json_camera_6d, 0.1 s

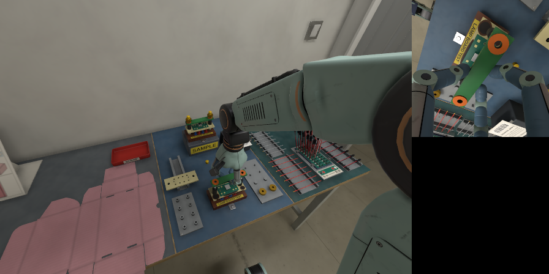R 78 135 580, 0 74 67, -36 -63 69, 28, tips 0 -24 146, 17 11 145, -17 11 145. Base. Camera 611, 0 -75 -66
{"arm": {"position": [0.078, 0.135, 0.580], "rotation": [-0.934, 0.237, -0.265, -0.356, -0.626, 0.693], "gripper": 0.028, "thumb": [0.000, -0.024, 0.146], "index": [0.017, 0.011, 0.145], "middle": [-0.017, 0.011, 0.145]}, "base": [0.000, 0.000, 0.000]}

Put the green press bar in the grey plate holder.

{"arm": {"position": [0.077, 0.123, 0.569], "rotation": [-0.934, 0.238, -0.265, -0.356, -0.625, 0.694], "gripper": 0.012, "thumb": [0.000, -0.017, 0.144], "index": [0.012, 0.007, 0.143], "middle": [-0.012, 0.007, 0.143]}, "base": [0.000, 0.000, 0.000]}
